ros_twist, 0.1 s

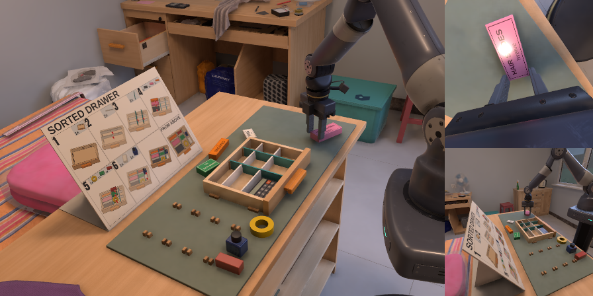R 358 -391 44, 0 0 -100, -72 70 0, 41. Base. Camera 284 801 741, 26 -81 -53, -96 -26 -7

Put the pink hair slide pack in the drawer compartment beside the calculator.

twist: {linear: {x: 0.007, y: -0.007, z: 0.120}, angular: {x: 0.00, y: 0.00, z: 0.00}}
gripper: {position: 0.036}
cmd_vel: {linear: {x: 0.000, y: 0.000}, angular: {z: 0.00}}
